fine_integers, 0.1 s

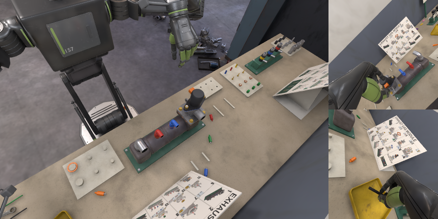R 621 -393 89, 14 -3 -99, 68 73 7, 0, tips 14 37 124, 16 55 126, 7 44 68, -10 41 59, -22 40 54. L 430 236 385, 0 0 -100, -99 17 0, 15, tips 15 -26 124, 15 -67 125, 7 -44 74, -10 -40 66, -21 -39 60. Base. Camera 772 -100 821, -40 35 -85, 58 81 6
62072,-39305,8919,11147,27880,359,0,1431,3691,12442,1636,5471,12558,676,4382,6775,-1015,4121,5948,-2180,3993,5405,43004,23572,38469,20293,-23972,-37,1456,1502,-2596,12414,1492,-6722,12515,668,-4383,7433,-981,-3993,6555,-2102,-3930,5976,0,0,0

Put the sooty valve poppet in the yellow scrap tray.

62078,-39264,8178,11149,27882,364,8,1532,4230,12274,1714,4956,12392,676,4382,6786,-1027,4120,5953,-2140,3995,5411,42984,23568,38477,20284,-23963,-22,1404,1517,-2592,12411,1481,-6728,12513,664,-4383,7443,-984,-3993,6520,-2156,-3938,5905,1,11,-1
